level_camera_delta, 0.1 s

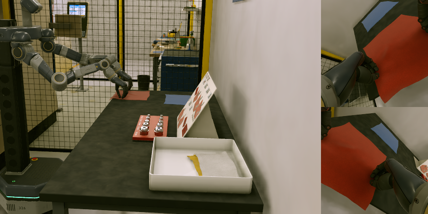R -247 538 2159, 0 100 0, 100 0 2, 4, tips 15 37 125, 22 56 125, 4 56 125, -13 57 122, -27 59 110. L -237 538 2367, 0 100 0, -99 0 11, 4, tips 15 -37 124, 21 -56 125, 4 -56 125, -13 -57 122, -27 -59 109. Base. Camera 554, 1 27 96, 100 -2 0

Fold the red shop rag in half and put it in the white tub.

R500500500500500500503t500496500i500503500m500503500r500503500l500502500 L501501500500500500503t500503500i500497500m499496500r500497500l500497500 B500500500
